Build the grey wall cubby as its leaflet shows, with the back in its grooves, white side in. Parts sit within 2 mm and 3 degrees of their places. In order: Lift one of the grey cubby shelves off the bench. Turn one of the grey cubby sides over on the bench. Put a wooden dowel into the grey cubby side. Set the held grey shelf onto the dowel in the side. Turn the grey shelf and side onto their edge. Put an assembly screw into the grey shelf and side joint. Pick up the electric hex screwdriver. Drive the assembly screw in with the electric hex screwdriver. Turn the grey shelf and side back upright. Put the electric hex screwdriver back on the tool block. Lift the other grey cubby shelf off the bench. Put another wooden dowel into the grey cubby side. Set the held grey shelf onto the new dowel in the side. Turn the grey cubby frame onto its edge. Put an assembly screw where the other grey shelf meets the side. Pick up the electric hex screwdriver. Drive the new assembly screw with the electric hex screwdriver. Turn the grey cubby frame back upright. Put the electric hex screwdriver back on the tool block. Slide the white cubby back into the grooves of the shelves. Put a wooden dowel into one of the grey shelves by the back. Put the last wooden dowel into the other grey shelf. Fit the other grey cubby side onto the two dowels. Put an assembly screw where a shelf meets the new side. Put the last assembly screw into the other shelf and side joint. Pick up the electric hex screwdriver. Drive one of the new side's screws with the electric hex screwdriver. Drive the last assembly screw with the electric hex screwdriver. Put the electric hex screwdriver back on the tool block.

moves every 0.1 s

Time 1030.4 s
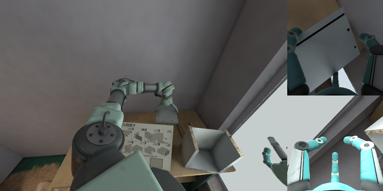C536 R631593291550512586416530545050t500467647i529517647m472516647e618587172 L547631390517595526512472595142t500573647i581459640m421456640e468568361 E557536

R476476541495478474500 L539471491501530494500
R474480540494478473500 L539471490500530493500
R473484539493478472500e510469530 L539471489500529493500e520492502
R472488537493479471500e509467531 L539471487499529493500
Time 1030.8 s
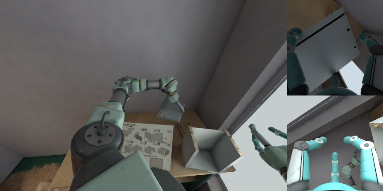C536 R624586304532506595420555523050t500467647i529517647m472516647e621579180 L560623387530593519539470587142t500573647i581459640m421456640e472566361 E557536

R472491535492479470500e507466533 L539471486499528492500
R472495534491479470500e505465534 L540470483498528492500
R473498533490478469500e503463536 L540471482497527491500
R474502531489478469500 L540471479496527491500
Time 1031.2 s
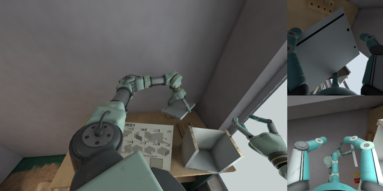C536 R615584316513508599438579502050t500467647i529517647m472516647e623569189 L572615383541591507560467573142t500573647i581459640m421456640e478563361 E557536

R476505530488478469500 L541472477496526491500
R479507529488478469500 L541472475495525490500
R482508528487478469500 L542472473494523490500
R486509527487478469500 L541474471493521490500
